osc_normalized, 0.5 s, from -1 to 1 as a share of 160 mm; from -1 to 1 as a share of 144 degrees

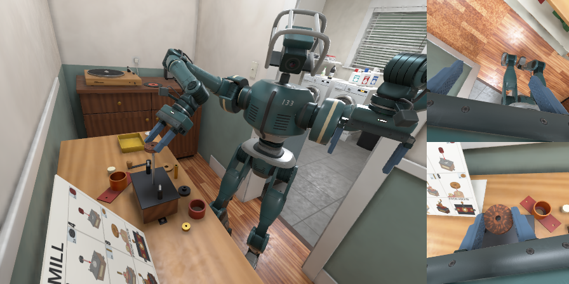R 580 -180 231, 73 -14 -67, -17 -99 2, 44. L 357 312 316, 0 0 -100, 0 -100 0, 110. Base. Camera 912 220 529, -76 -45 -47, -56 82 13

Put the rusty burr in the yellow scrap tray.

[-0.217, -0.473, -0.073, 0.002, 0.000, 0.005, 0.37, 0.000, 0.000, 0.000, 0.000, 0.000, 0.000, -1.00, 0.000, 0.000, 0.000]
